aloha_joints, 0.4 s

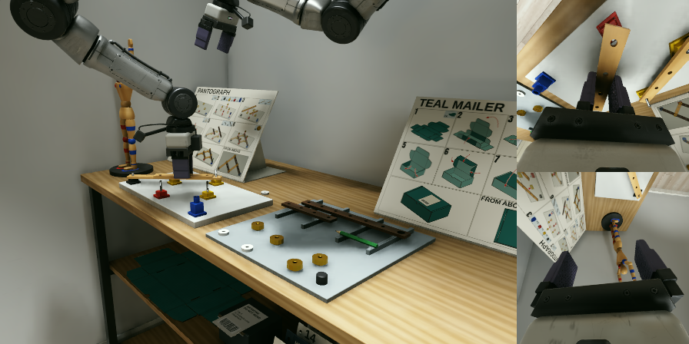R joints 54 -17 -57 73 39 -90 10, 494 237 396, 15 35 -93, -85 53 6, 94. L joints 30 58 -88 108 38 -57 -30, 277 305 83, 0 -1 -100, 99 -10 0, 23. Torso joints 541. Camera -702 146 336, 97 -3 -25, -3 -100 -1
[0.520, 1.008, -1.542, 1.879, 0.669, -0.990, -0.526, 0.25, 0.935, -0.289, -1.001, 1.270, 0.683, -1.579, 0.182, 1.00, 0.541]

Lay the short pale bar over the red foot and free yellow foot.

[0.506, 0.984, -1.546, 1.832, 0.661, -0.964, -0.532, 0.00, 0.935, -0.289, -1.001, 1.270, 0.683, -1.579, 0.182, 1.00, 0.541]
